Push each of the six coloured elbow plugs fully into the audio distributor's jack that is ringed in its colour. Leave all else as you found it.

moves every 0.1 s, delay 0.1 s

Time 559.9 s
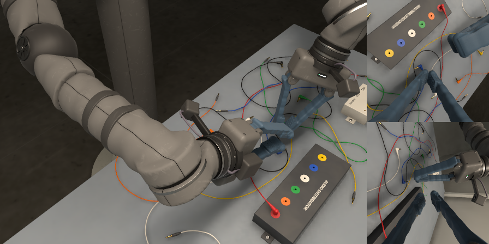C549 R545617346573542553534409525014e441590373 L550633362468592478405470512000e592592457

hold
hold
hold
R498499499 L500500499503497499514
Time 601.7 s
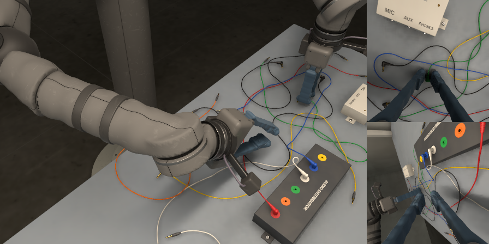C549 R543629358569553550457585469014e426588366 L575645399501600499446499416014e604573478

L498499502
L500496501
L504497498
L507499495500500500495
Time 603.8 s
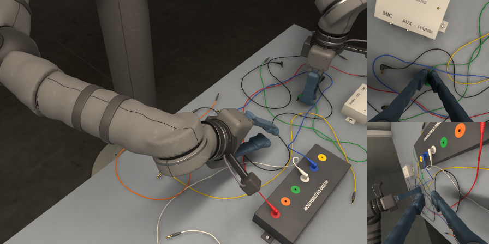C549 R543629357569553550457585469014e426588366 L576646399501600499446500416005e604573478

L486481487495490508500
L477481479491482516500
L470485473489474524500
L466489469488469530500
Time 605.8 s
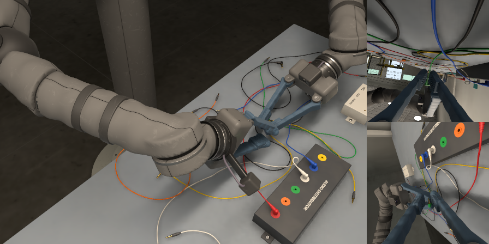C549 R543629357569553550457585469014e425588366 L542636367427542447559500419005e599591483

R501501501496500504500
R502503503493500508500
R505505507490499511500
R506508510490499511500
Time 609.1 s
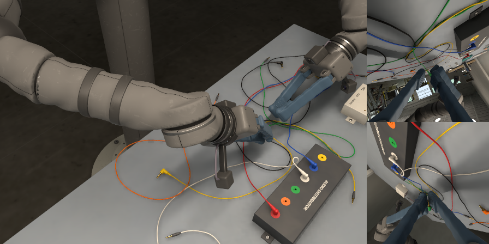C549 R543635361564565541424561523002e424580363 L550631373431552450515443419014e601588488

R493504504530529515500 L498494498469530468500
R494503505529528514500 L498494498470531469500
R494503505527526513500 L497495498471532469500
R496502505523521511500e490500498 L496495498471533469500
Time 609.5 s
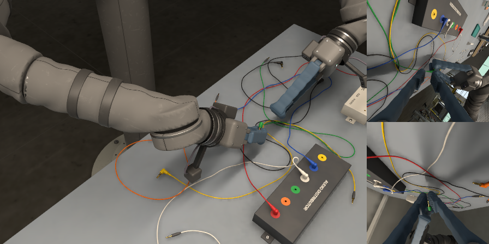C549 R540637363568562540433530567002e419578361 L549629372435561454461422452014e600589486

R497501504518517508500e492503500 L496496498472534470500
R498501503512511506500 L496495497473536471500
R499500503508507503500 L496496497474537471500
R499500501 L496497497474537471500
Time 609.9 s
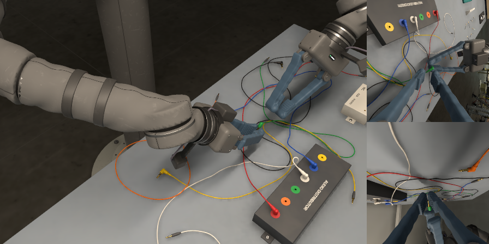C549 R539637364569560539446508584002e416578361 L547627371441569458423437505014e599591481

L496498497475538472500
L495498496477537474500
L495499496480535476500
L494501496483530480500
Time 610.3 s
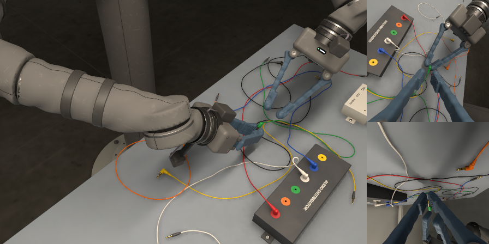C549 R539637364570560539447506585002e415578361 L546627370446575462420470552014e598592476

L495502496487524485500
L495504497492516490500
L497504498496509494500
L497503499498504497500
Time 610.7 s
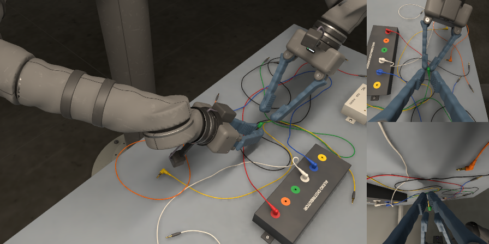C549 R539637364570560539447506585002e415578361 L544627368451580465440498580014e596594471

hold
hold
hold
L500500500503496502500
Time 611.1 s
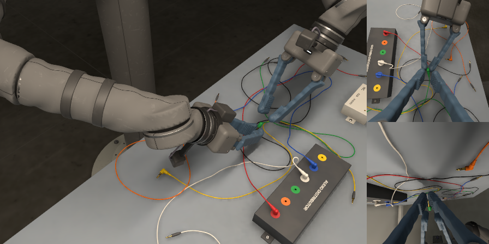C549 R539637364570560539447506585002e415578361 L544628368452580465441500581014e595594470

L500500500506491504500
L500499500509486506500
L499499500510484507500
L499499500508487505500
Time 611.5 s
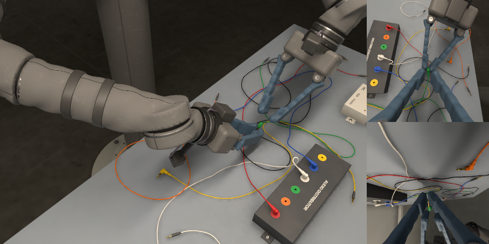C549 R539637364570560539447506585002e415578361 L544628368452580465432491573014e596593470

L499500500506491504500
L498503498
L496507497
L493511495
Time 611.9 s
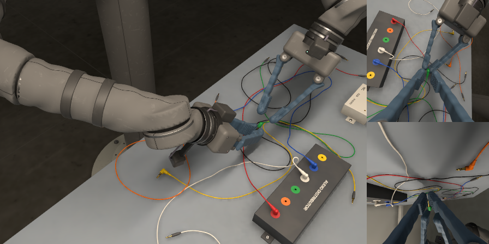C549 R539637364570560539447506585002e415578361 L543628368452581466426483565014e596592469

L492513495
L494511495
L496507497
hold
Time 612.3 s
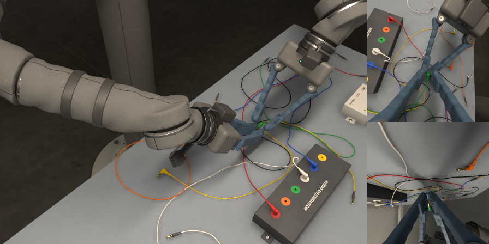C549 R539637364570560539447506585002e415578361 L540632366451581466426482565014e594595468

L499501500500500500486
hold
hold
hold
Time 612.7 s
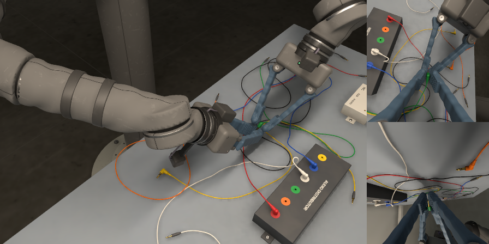C549 R539637364570560539447506585002e415578361 L540633366451580466426482565007e594595467

R500500500500500501510
R500500500500500501503
hold
R497499498
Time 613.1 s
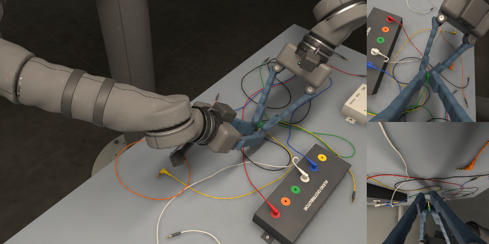C549 R539637364569560539447505585016e416578361 L540633366451580466426482565006e594595467

R493497496 L501500499
R488495493 L504497496
R483493492499499499506 L509495491501498499500
R476490492494496499500 L513493482507492499500
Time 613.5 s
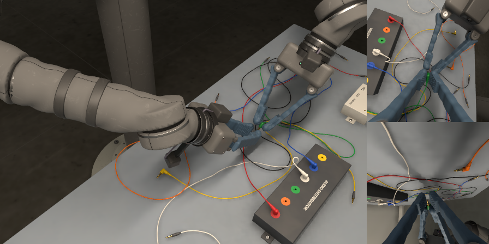C549 R536636363569560539447505585008e414577360 L541632365451581466426482565006e594595467

R470488493487490498500 L515493474513485498500
R472489498476481496500 L514492467519477497500
R478492503468472495500 L513493465523471495500
R486495506463466495500 L512494464524467493500
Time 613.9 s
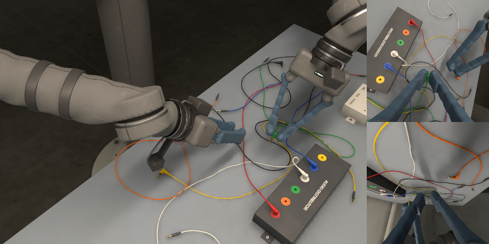C549 R526632361566566537435524572014e405573359 L546630356459587472414474544006e592590456

R489497506462464496500 L512495465523465492500
R491499507464462497500e509484498 L511496465521463491500
R492500507465460498500 L510496466519462489500
R494501508467459499500 L509497468517464488500
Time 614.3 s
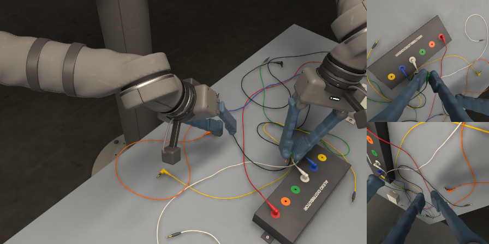C549 R522631363554579530416551518014e405568358 L550628343477596485403476495006e584578436

R495501508469458499500 L508498471514466488500
R495501508471456501500 L506499476510471489500
R495501508472455502500 L505500481507477491500
R496502508474454503500 L503502487504484493500
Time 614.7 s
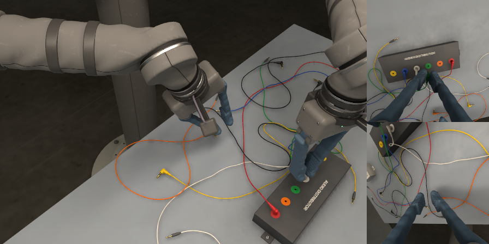C549 R520632366542588524422548461014e410565358 L553627334493600496410492457006e569568419

R496502509476453504500 L502503492503490496500
R497503508478452505500
R497503509480451506500 L501501499500499499500
R497505508482451507500 L500500500
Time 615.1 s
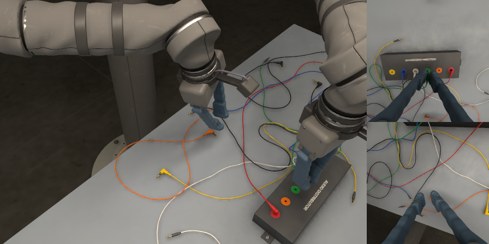C549 R519632369525596514467522408014e418562359 L554628330499600501418500443006e561565413

R497506508484451508500 L500500500
R498507508487453509500
R498507508489456509500
R499508507492463509500
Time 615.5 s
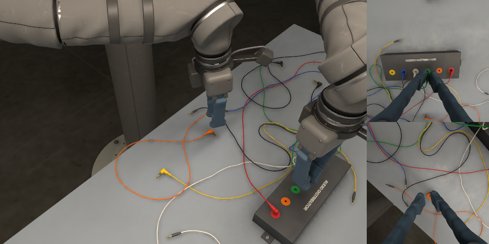C549 R518635372509599505526503403014e428562361 L554628330500600500418500443006e562566413

R499509505494470507500
R499509503497481505500
R499508502498489503500
R500505501
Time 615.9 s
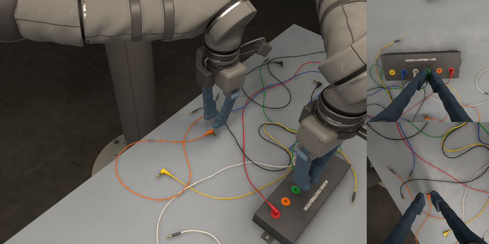C549 R517638374500600500557500418014e435563363 L554628330500600500417500443006e562566413

hold
hold
hold
L499503502
L497506504
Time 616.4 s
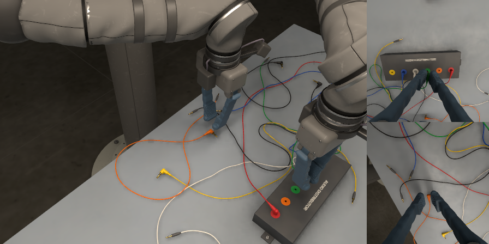C549 R517639374499600499559500419014e436563364 L554628330500600500417500443006e562566413

L496511505500501500500
L496512506
L497511504
L499507502
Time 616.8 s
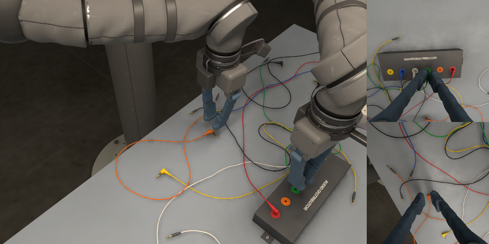C549 R517639374499600499559500419014e436563364 L552631332500600500417500444006e563568414

L499505501
L500505500
L500505500
L500505500
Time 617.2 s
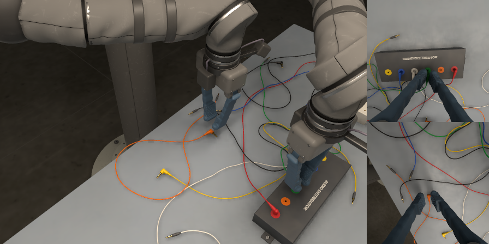C549 R517639374499600499559500419014e436563364 L552634332500600500417500444006e564569415

L500505500
L500504500
R500501500 L500504500
hold
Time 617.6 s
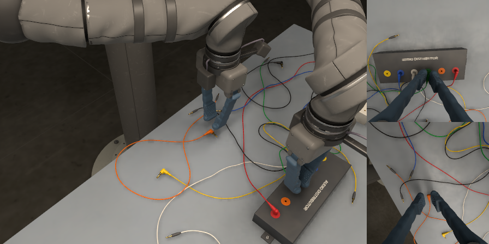C549 R517639374499600499559500419014e436563364 L552635332500600500417500444006e563570415

hold
R500500500
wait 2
L500504500
L500507500
L500509500
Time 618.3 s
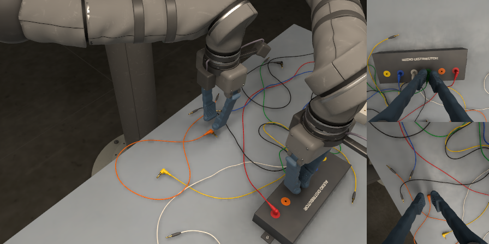C549 R517639374499600499559500419014e436564364 L552636332500600500417500444006e563570415

L500510500
L500511500
L500512501
L500513501
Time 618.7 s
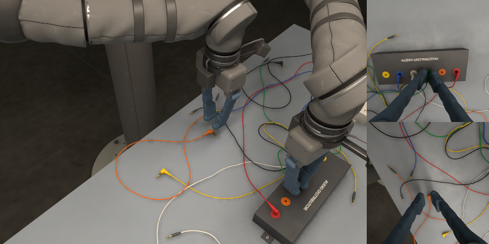C549 R517639374499600499559500419014e436564364 L552637332500600500417500444006e563571415

L500513501
L499510501
hold
hold
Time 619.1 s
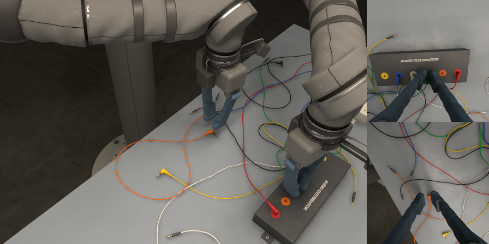C549 R517639374499600499559500419014e436564364 L552638332500600499417500444006e563572415

L500505500
L500501500501500500510
L500500500501500500508
hold
hold
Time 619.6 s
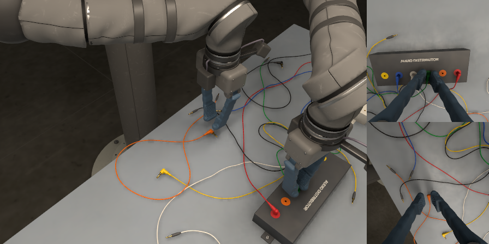C549 R517639374499600499559500419014e436564364 L552638332500600500417500444010e563571415

L500498500
R500500499 L503491500
L506482502
L507471507497498503500
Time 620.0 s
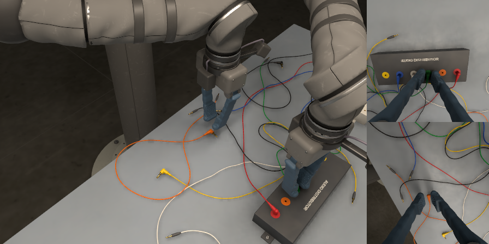C549 R517639374499600499559500419014e436564364 L553636332500600500417500444014e563571415

R500501499 L503464512493494507500
L498468518485487515500
L493477522479480523500
L490488524476476531500
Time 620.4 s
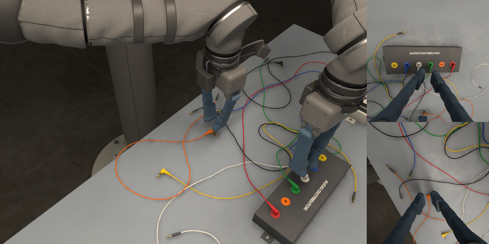C549 R517639374499600499559500419014e436564364 L553625337490599487424484437014e575568423

L488494523475476535500
L486500520477478537500
L486504519480481536500
L486507516484485531500
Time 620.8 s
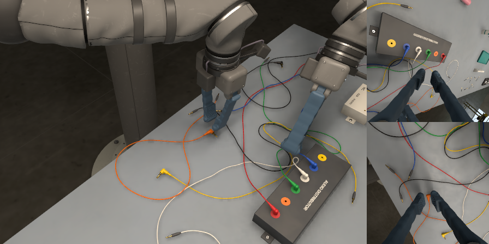C549 R517639374499600499559500419014e436564364 L549623345461579452461439431014e594581452

L486510513488489525500
L487511508492494516500
L488510504
L492506501498499503500
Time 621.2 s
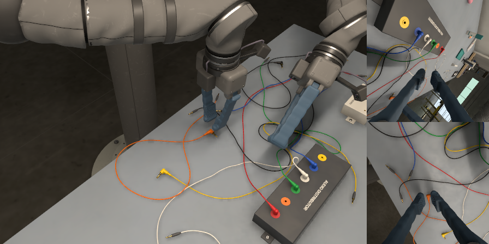C549 R517639374499600499559500419014e436564364 L544627349449559437488423437014e596592471

hold
hold
hold
R497502498500501501500
R494504496 L500501500
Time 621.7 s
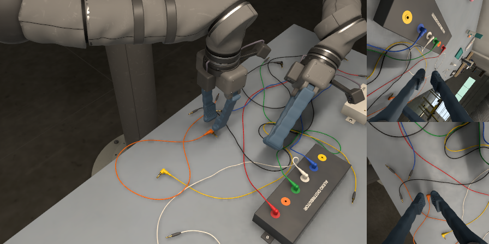C549 R517639374499600499559500419014e436564364 L542628349448557436490422438014e596594472

R490507494
R489509493500501500500
R492508495
R496506497
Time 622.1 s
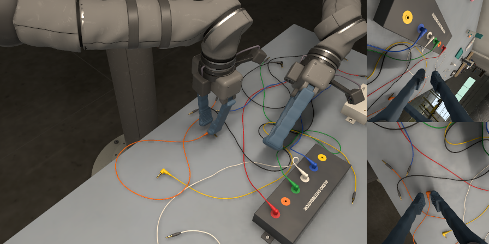C549 R514641372498600499558500419014e433565363 L542628349448557436490422438014e596594472

R498506499
R499507500
R500507500
R500506500
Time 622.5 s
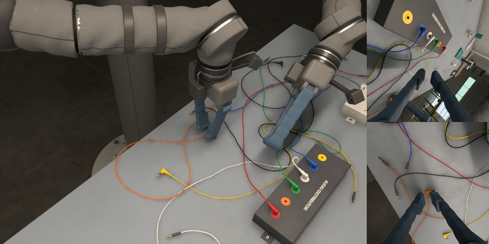C549 R513643371498600499558500418014e432566363 L542628349448557436490422438014e596594472

R501504501
R501503502
R502503502
R502502502
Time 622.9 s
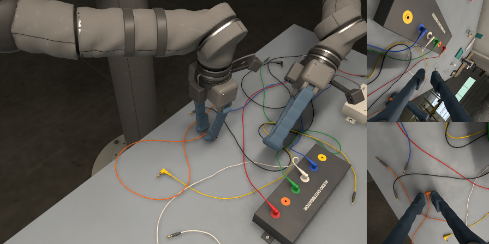C549 R513645371498600499558500418014e432567363 L542628349448557436490422438014e596594472

R502499502
R500496501
R497497498
R493499495500500500495
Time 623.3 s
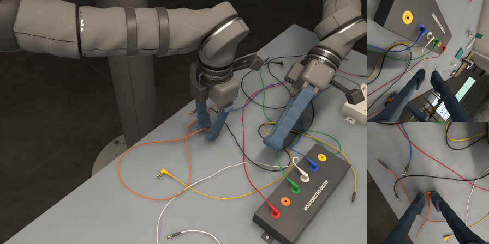C549 R514644372498600499558500418014e433567363 L542628349448557436490422438014e596594472

R494503495
R497505498
R499505500
R500504500
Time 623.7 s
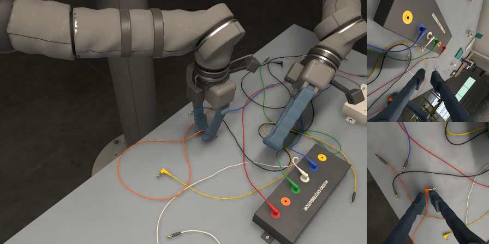C549 R512645370498600499558500418008e431567362 L542628349448557436490422438014e596594472

hold
R500501500
R500501500
R500501500500500500492
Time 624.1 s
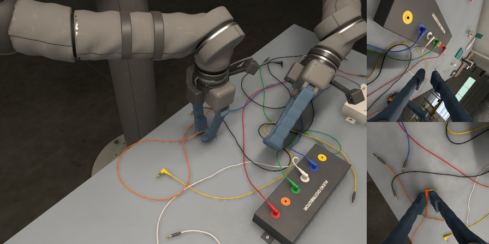C549 R512646370498600499558500418008e431568363 L542628349448557436490422438014e596594472

hold
hold
hold
hold
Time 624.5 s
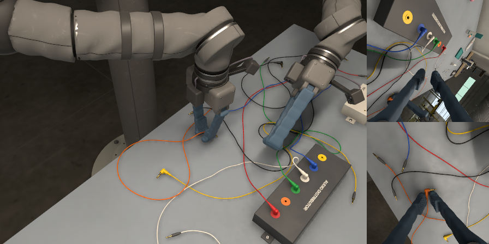C549 R512646370498600499558500418008e431568363 L542628349448557436490422438014e596594472

hold
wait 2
R501494499 L499500499
R502487497501503499500 L498500498
R505480490503511495500 L497500497
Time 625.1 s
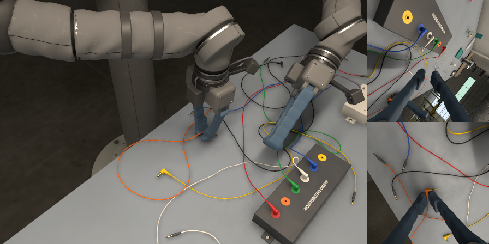C549 R512646370498600499558500418004e431568362 L542628349448557436490422438014e596594472

R508478484506521492500 L496501495
R511481479509530488500 L495501494
R514484477512536487500 L494501493
R514488475515539487500 L493501493
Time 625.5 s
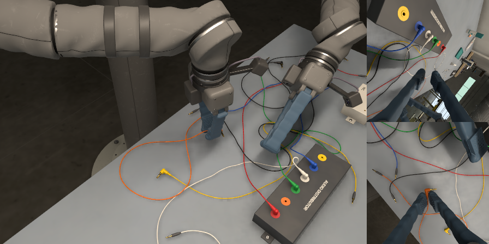C549 R515638364510599506533503406004e427565361 L540628347448557436490422438014e595595470

R514490475518540487500 L493502494
R514493476520540488500 L493502494
R513494476522539489500 L492502495
R513495477523536490500 L492503495
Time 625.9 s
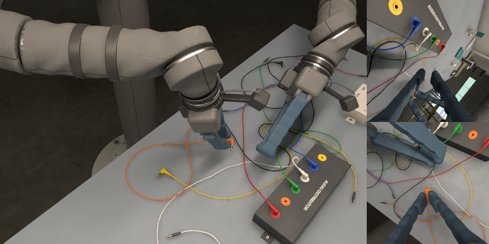C549 R521634356531593518485524404004e419568360 L538629345448557436490422438014e594596467

R511497479522533492500 L493503496
R510498483520527494500 L495503497
R508498486517521495500 L496502497
R505499490512514497500 L497502498
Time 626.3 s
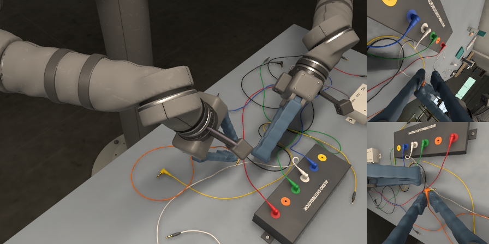C549 R525633348548583527454550427004e416573360 L536630343448557436490422438014e593597465

R503499494507508498500
R502500498503504499500
L500500500
R500500500
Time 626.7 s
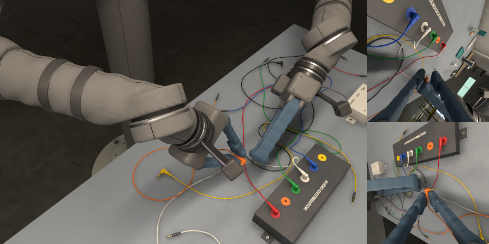C549 R526633346553580529448558437004e415576360 L535630343448557436490422438014e592597465

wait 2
L499500500500503497500
L498500499498505495500
L495501498496509491500
L493502496495512489500
